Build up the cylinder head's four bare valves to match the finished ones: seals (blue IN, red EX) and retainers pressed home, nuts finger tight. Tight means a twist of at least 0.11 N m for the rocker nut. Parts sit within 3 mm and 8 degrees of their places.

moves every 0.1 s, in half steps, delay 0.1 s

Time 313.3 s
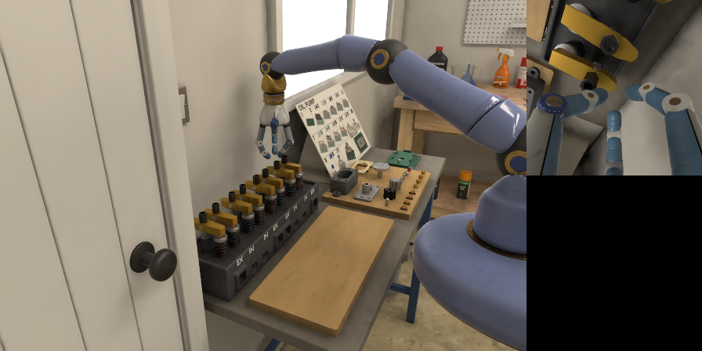C524 R507606530500600500415500552026t500482645i520512647m480511647e569533478

R519500488t500496502
R517500472t500497501
R517500460
R510500469
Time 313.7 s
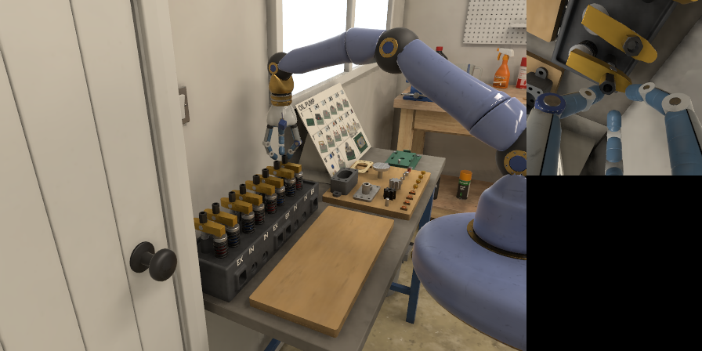C524 R511606528500600500414500552029t500478647i520512647m480511647e572527476

hold
hold
R500500500
R500498498500494500500t500503500i497499500m502499500e505502505
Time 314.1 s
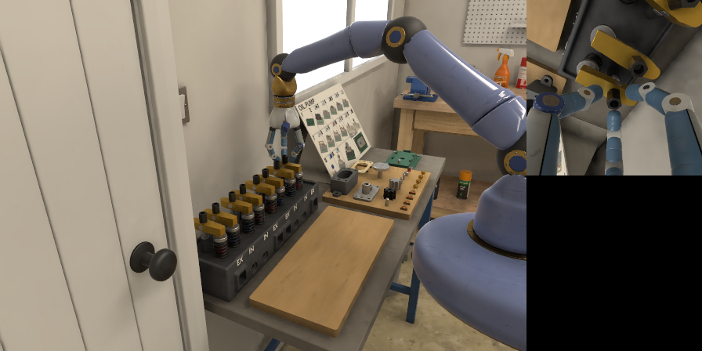C524 R512606524500600500414500552030t500477647i520512647m480511647e574523474

R500500500500460500500t500509500i493496500m507496500e509504511
R502500502500424500500t500505499i496498499m504498499
R500500500500406498500t500514493i482489490m518490490
R500500500502408498500t500503500i497498500m503498500
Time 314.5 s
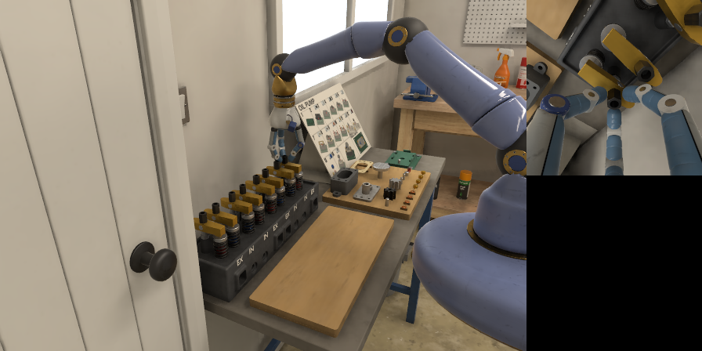C524 R512606524500600500403500526019t500483647i516509647m485509647e576524476

R500500500500442500500t500500502i503501502m497501502
R502498500500478500500t500509496i488493493m513494493
R500500500t500522485i472483477m529485477
R498500500500508500500t500525482i468481472m532482472
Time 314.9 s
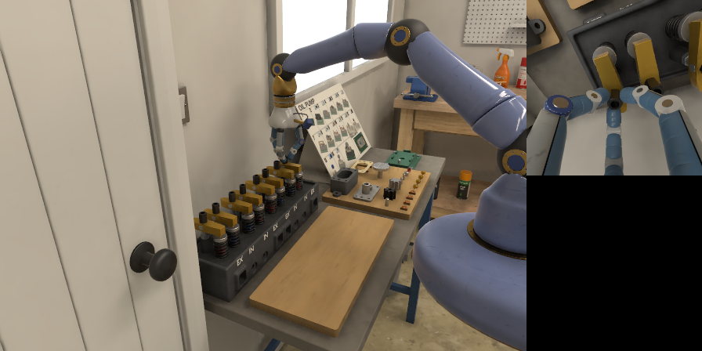C524 R513606524500600500402500482013t500486646i513508646m487507646e577525477

R500498500500542502500i469483474
R500496500500578502500m530483474
R500496500500596500500t500524483i468483472m531482473
R500496500500600500500t500526481i466481468m533480469
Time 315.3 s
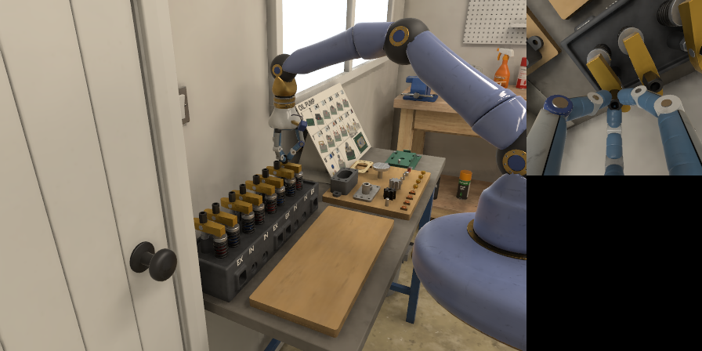C524 R513606524500600500402500520009t500488644i512506644m489506644e575524476

R500496500500600500500
R500496500500600502500
R500496500500598502500i466482469
R500496500500598502500e493496491
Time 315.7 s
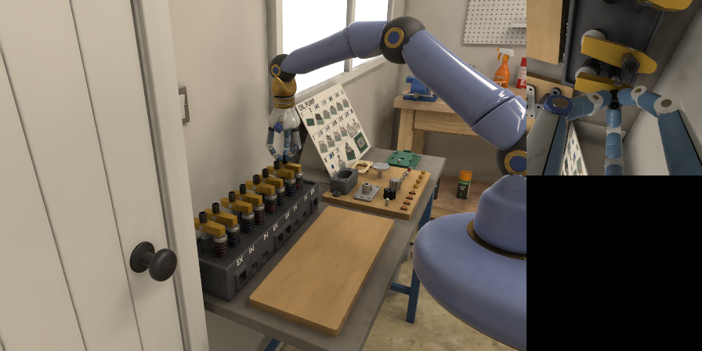C524 R513607524500600500434500575009t500488644i512506644m489506644e573523473

R500496500500600500500
R500496500500594500500
R500496500500562500500
R500496502500528500500
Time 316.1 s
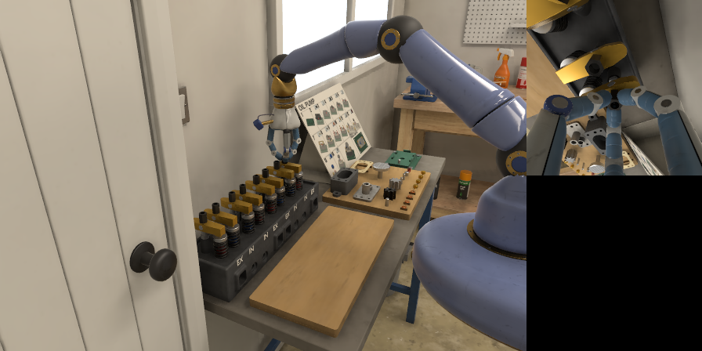C524 R513607523500600500499500600009t500488644i512506644m489506644e571523471

R500496502500512500500
R500496500500508502500
R500496500500508502500
R500496502500508500500
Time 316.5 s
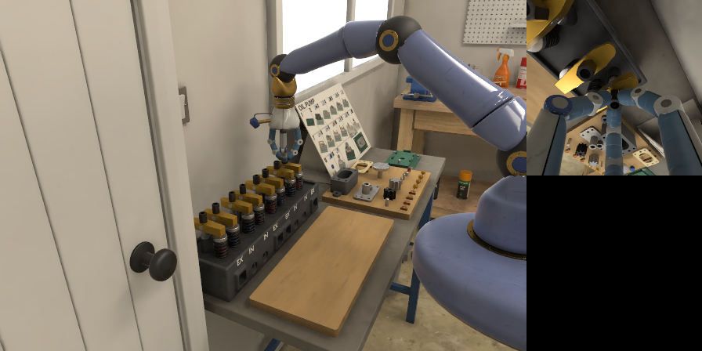C524 R512607523500600500515500599009t500488644i512506644m489506644e570522470

R500496502500506500500
R500496502502506500500
R500496500502508500500
R500496500500508500500
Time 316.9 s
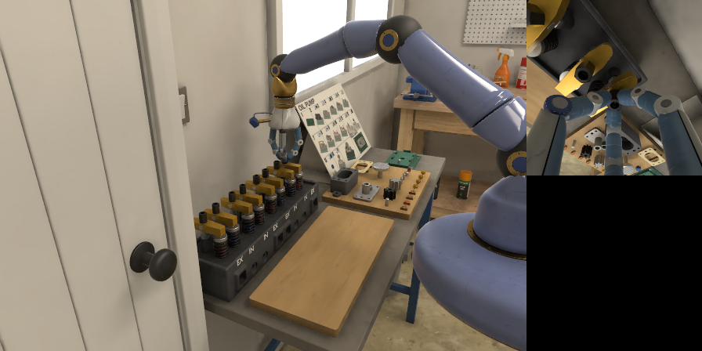C524 R512607523500600500521500598009t500488644i512506644m489506644e570522470

R500496502500508500500
R500496502500508500500
R500496502500508500500
R500496502500508500500
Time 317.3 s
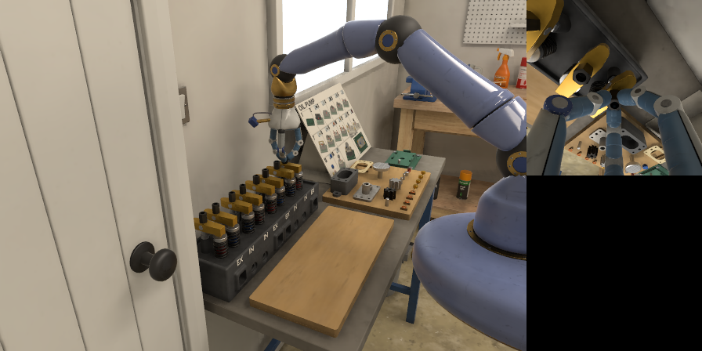C524 R512607523500600500526500596009t500488644i512506644m489506644e570522470

R500496500500508500500
R500496500500508500500
R500496502500508500500
R500496502500506500500
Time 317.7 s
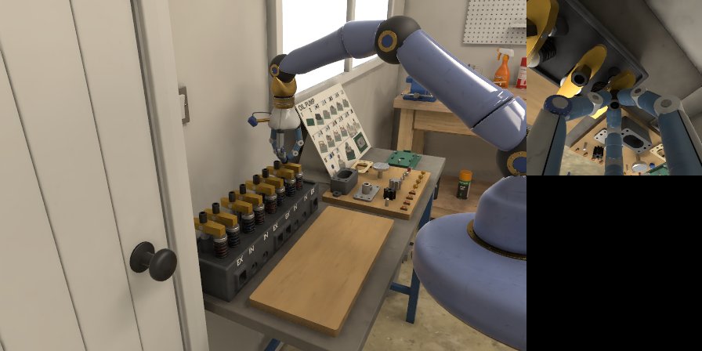C524 R512607523500600500533500595009t500488644i512506644m489506644e569523469

R500496502500504502500
hold
hold
R500496500500530500500
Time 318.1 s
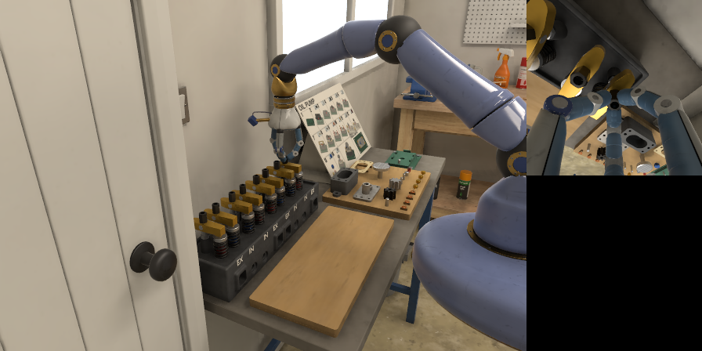C524 R512607523500600500536500593009t500488644i512506644m489506644e569522469

R500496500500560500500
R500496500500570500500
R500496502500572500500
R500496502500572500500i465483468m532479469
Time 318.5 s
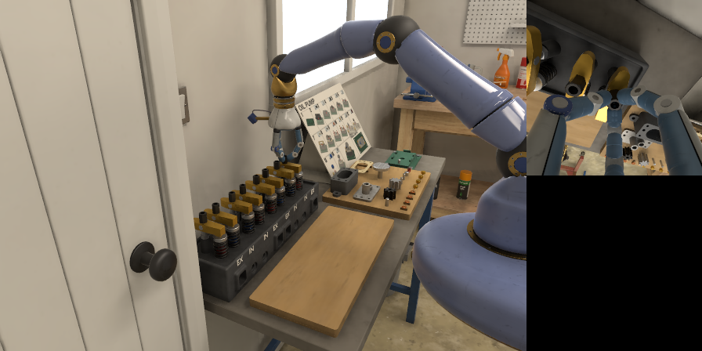C524 R512606523500600500570500572009t500488644i512505644m490507644e567522467

R500496502500568500500
R500496502502548500500i463485468m530477469
R500496502502524500500
R500496504500512500500i462487468m528475470
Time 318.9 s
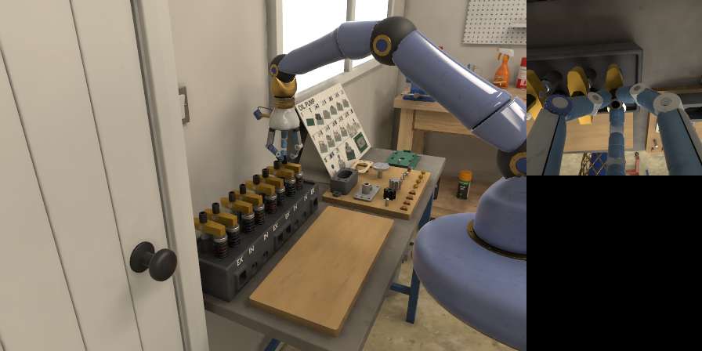C524 R512606523500600500592500538009t500488644i514503644m492509644e566522466

R500496504500510500500
R500496504500508500500
R500496504500508500500t501526482i461488468m527474470
R500496504502510500500
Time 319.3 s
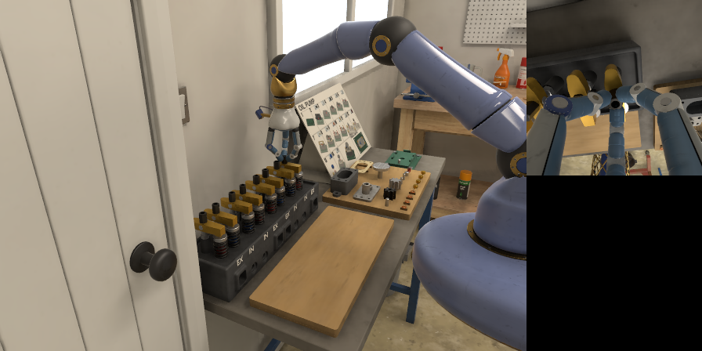C524 R512606523500600500594500533009t500488644i514503644m492509644e566523466

R500496504502510500500
R500496504500508500500t501526482i461489468m527473470
R500496504500510500500
R500496504500510502500t501526481i460490467m526472469
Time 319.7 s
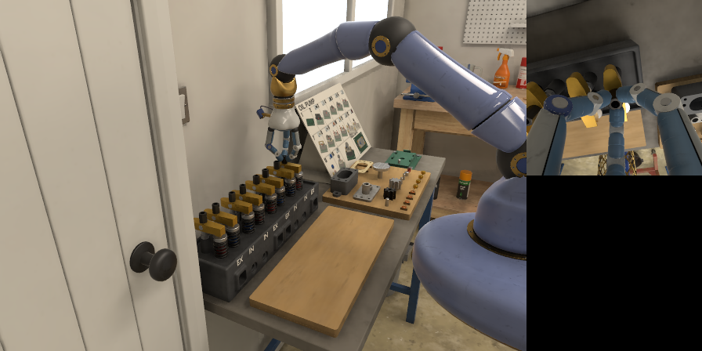C524 R512606523501600500596500528009t500488644i514503644m492508644e565523465

R500496504500510502500
R500496504500510500500t501526481
R500496502502510500500t501526481i460490467m526472469
R500496502502510500500t501526482m526471469
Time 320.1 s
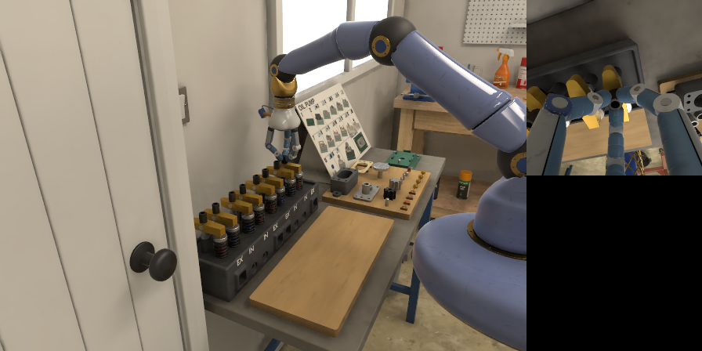C524 R512606523500600500598500521009t500488644i514504644m491508644e565523465

R500496504500510500500t501526482
R500496504500510500500t501526482i459491467
R502496504500508500500t501526482
R500496502500506500500t502526482m526470469
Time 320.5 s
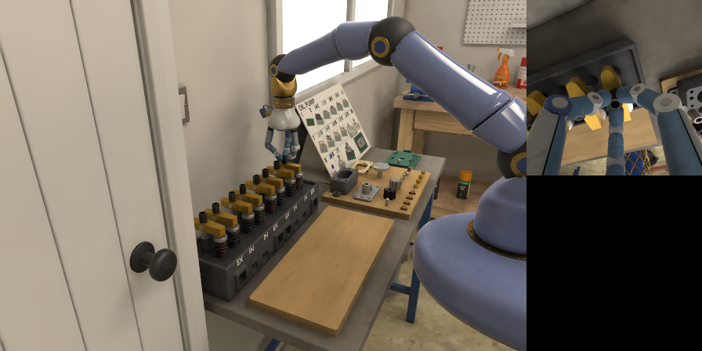C524 R512606523500600500599500515009t500488644i513504644m491508644e565523465

Rt502526482
Rt502526482i459492467
Rt502526482
Rt501520487i465491474m523476475
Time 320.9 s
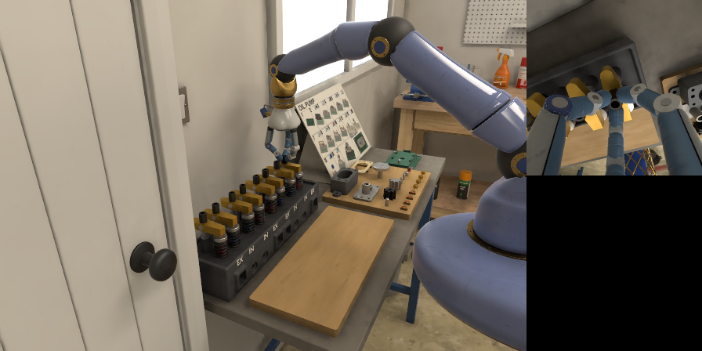C524 R512606523500600500599500513009t500488644i513504644m491508644e565523465

Rt500507496i488497494m508491494
Rt500499500i500500501m500500501
Rt500499500i501501500m499500500
Rt500499500i501501500m499500500
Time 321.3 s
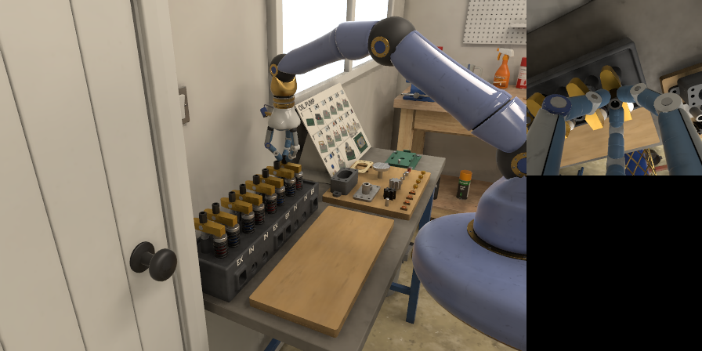C524 R512606523500600500599500513014t500485645i515504645m489510645e565523465

Rt500499499i501501499m499500499
Rt500497500i502502500m498500499
Ri502502500m498500499
Rt500498500m498500499
Rt500500499
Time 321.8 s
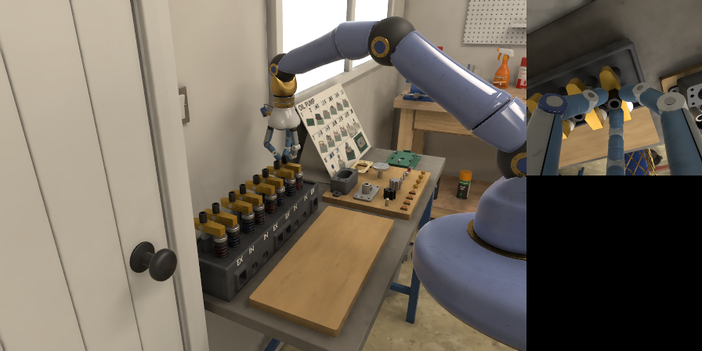C524 R512606524500600500599500513018t500483645i517506645m487510644e565523465

R502498500t500498501i501502501m497501501
R502486500t500497502i502503501m495501502
R502472500t500496502i502504501
R506446497500498500500t500497501m496501502
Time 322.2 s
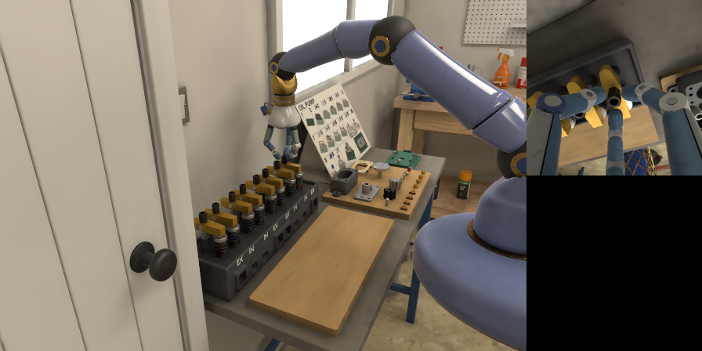C524 R513604524500600500599500513024t500480646i518508646m484511645e565522465

R517426490500494500500i501503501
R543428475500486500500
R568440460500480498500t500499500m499500500e560422463
R583452450500474498500
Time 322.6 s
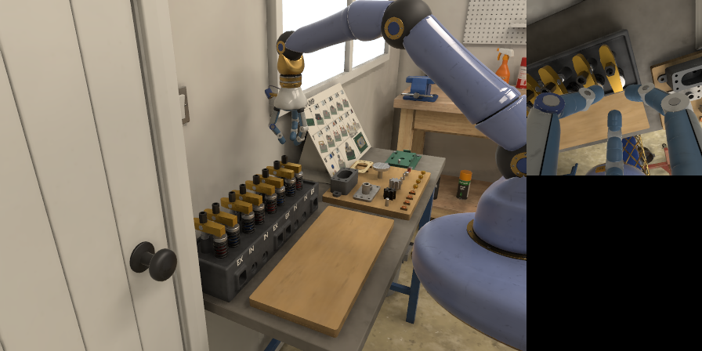C524 R521589519500600500598500522029t500478646i520511647m481512647e574509459

R588464447500472498500
R583472450498474498500
R573476455498476498500
R555482469498482498500
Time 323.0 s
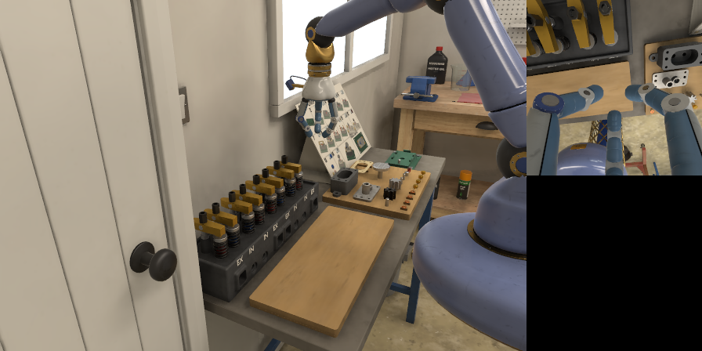C524 R538582508499600501592500540029t500477646i520512647m480512646e588496448

R534488480498490498500
R515496490500496498500
R504500498500498498500
hold
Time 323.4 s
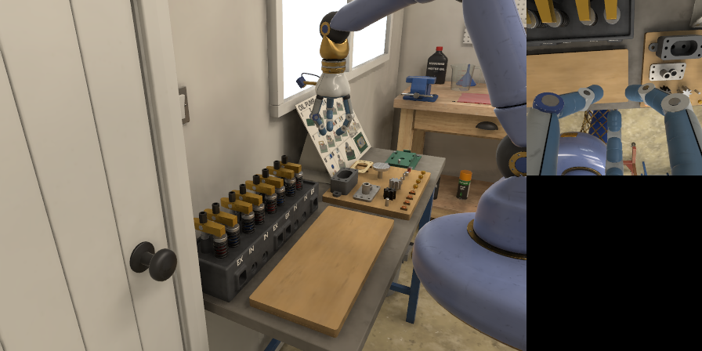C524 R542581505500600501590500544029t500477646i520512647m480512646e592493445

hold
hold
hold
hold
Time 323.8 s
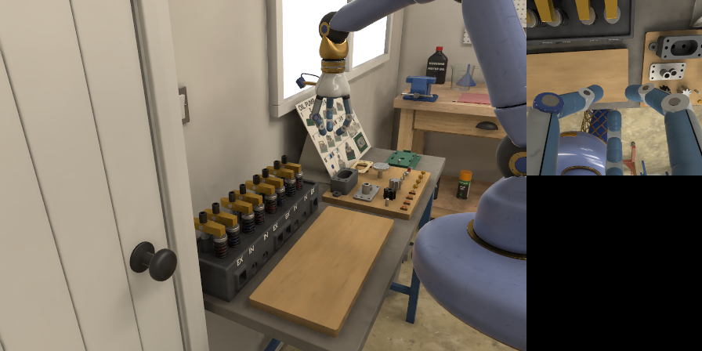C524 R542581505500600500590500544029t500477646i520512647m480512646e591494445

hold
hold
hold
hold
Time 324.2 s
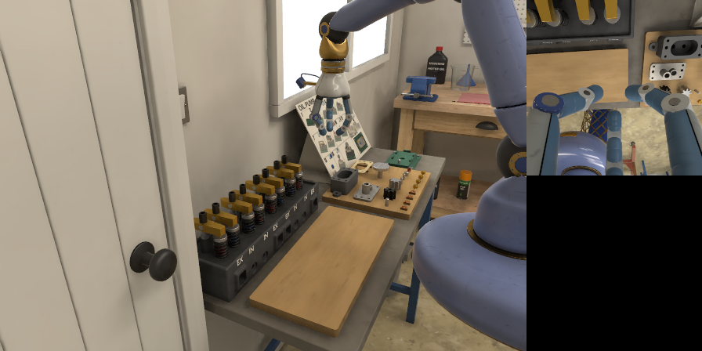C524 R542581505500600500590500544029t500477646i520512647m480512646e591494445

hold
hold
hold
hold
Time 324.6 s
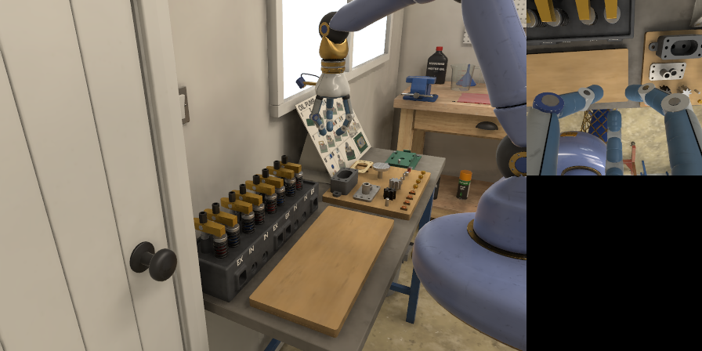C524 R542581505500600500590500544029t500477646i520512647m480512646e591494445

done
